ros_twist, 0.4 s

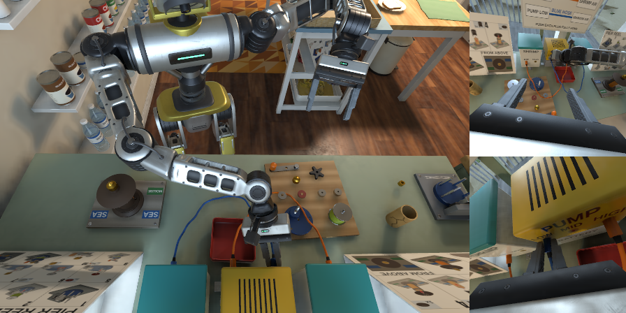R 635 73 108, 68 4 -73, -28 -91 -31, 15. L 378 283 329, 67 -47 -57, -57 -82 0, 80. Base. Camera 691 -64 742, -51 18 -84, 29 96 3

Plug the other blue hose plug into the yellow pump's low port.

right_twist: {linear: {x: -0.022, y: 0.009, z: 0.000}, angular: {x: -0.01, y: 0.00, z: 0.01}}
right_gripper: {position: 0.029}
left_twist: {linear: {x: 0.000, y: 0.000, z: 0.000}, angular: {x: 0.00, y: 0.00, z: 0.00}}
left_gripper: {position: 0.080}
cmd_vel: {linear: {x: 0.001, y: 0.000}, angular: {z: 0.000}}
